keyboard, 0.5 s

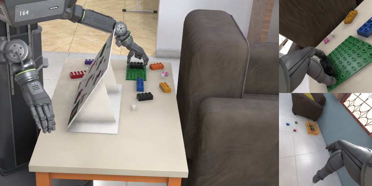R -239 682 1141, 0 100 0, 65 0 -76, 81, tips 13 -10 103, 18 89 104, 3 90 105, -11 90 102, -24 88 86. L 34 901 2067, 0 100 0, -100 0 1, 62, tips 12 -1 104, 20 -75 106, 5 -75 105, -8 -34 48, -18 -35 43. Base. Camera 923, 2 45 89, 100 -5 0

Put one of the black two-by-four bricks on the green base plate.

L> r23 z13 thumb 0 7 0 index 0 -8 0 middle 0 -7 0 ring 0 0 5 little 0 2 4
